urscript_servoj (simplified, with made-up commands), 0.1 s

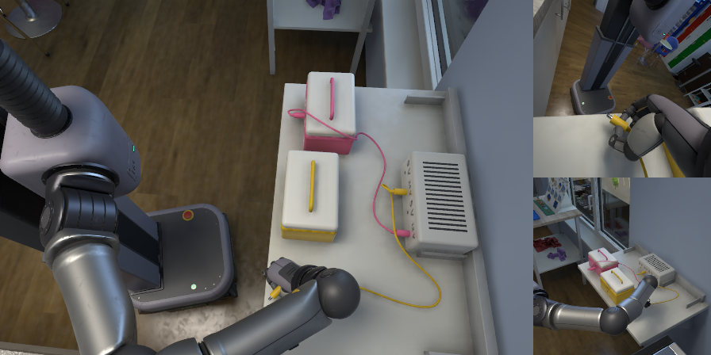R joints 131 68 39 95 131 94 80, 378 -306 22, -11 -21 -97, -52 85 -13, 1, tips 14 29 89, 15 48 91, 6 37 53, -8 35 47. Torso joints 733. Base. Camera 368 -395 746, 4 42 -91, 99 -17 -4
servoj([2.2943, 1.1805, 0.6888, 1.6553, 2.2823, 1.6486, 1.4036])
rq_move(251)
set_thumb([0.014, 0.029, 0.089])
set_index([0.015, 0.048, 0.091])
set_middle([0.006, 0.037, 0.053])
set_ring([-0.008, 0.035, 0.047])
set_torso([0.733])
set_base([0.000, 0.000, 0.0000])

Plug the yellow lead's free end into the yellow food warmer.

servoj([2.3467, 1.1801, 0.7182, 1.8518, 2.1758, 1.6566, 1.2455])
rq_move(255)
set_thumb([0.018, 0.048, 0.077])
set_index([0.020, 0.028, 0.076])
set_middle([0.006, 0.038, 0.053])
set_base([0.000, 0.000, -0.0001])
